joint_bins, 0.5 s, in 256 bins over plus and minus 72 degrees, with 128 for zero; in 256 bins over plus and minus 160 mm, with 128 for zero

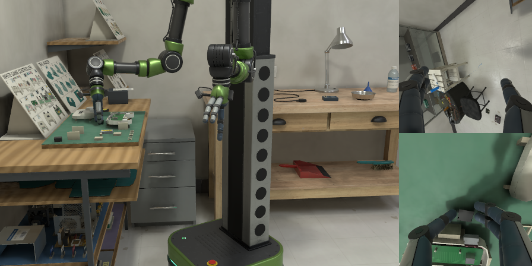R joints 12 6 89 40 -91 95, 509 -237 39, 0 0 -100, -26 -97 0, 32, tips 0 -25 146, 12 24 147, -12 24 147. L joints 43 -13 123 -1 -114 -1, 346 470 131, 43 40 -81, -60 -54 -59, 126, tips 0 75 145, 12 -74 147, -12 -74 147. Torso joints 751. Base. Camera 1059 1621 474, -48 -84 -26, -87 50 -1

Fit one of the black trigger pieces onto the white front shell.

128 128 128 128 128 128 47 128 132 128 128 124 128 128 124 127 128 128 128 128 128 128 255 128 128 128 128 128 128 128 128 128 128 128 128 128
